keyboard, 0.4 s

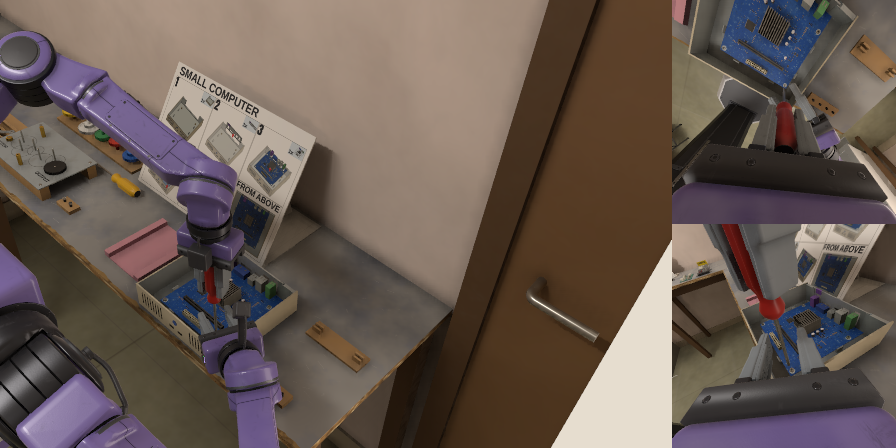R -139 885 742, -40 31 86, 91 0 42, 36. L -140 799 742, 0 100 -1, 94 0 -34, 24. Base. Camera 974, 5 66 75, 100 -8 0

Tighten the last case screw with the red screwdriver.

L> d2 f2 e7 x12
